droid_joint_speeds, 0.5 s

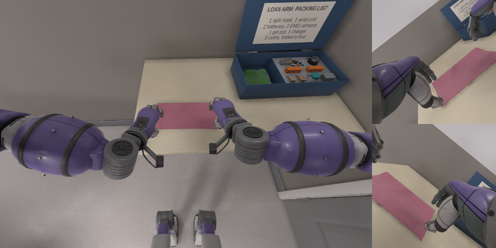R joints 75 54 -93 132 -15 -71 88, 446 -107 841, 40 5 -92, 90 17 40, 47, tips 15 16 124, 21 78 125, 4 78 125, -13 79 122. L joints 97 48 -122 137 -18 -82 106, 414 102 841, 40 -5 -92, -90 17 -40, 47, tips 15 -16 124, 21 -78 125, 4 -78 126, -13 -78 122. Torso joints 421. Base. Head 0 60. Camera 156 0 1285, 50 0 -87, 0 -100 0

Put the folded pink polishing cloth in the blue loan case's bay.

[0.43, 0.05, -0.09, -0.29, 0.67, 0.78, -0.52, 0.51, 0.000, 0.000, 0.000, 0.000, 0.000, 0.000, 0.000, 0.000, 0.000, 0.000, 0.000, 0.000, 0.28, 0.17, 0.01, -0.08, 0.33, 0.82, -0.39, 0.50, 0.000, 0.000, 0.000, 0.000, 0.000, 0.000, 0.000, 0.000, 0.000, 0.000, 0.000, 0.000, 0.002, 0.000, 0.000, 0.000, 0.00, 0.00]
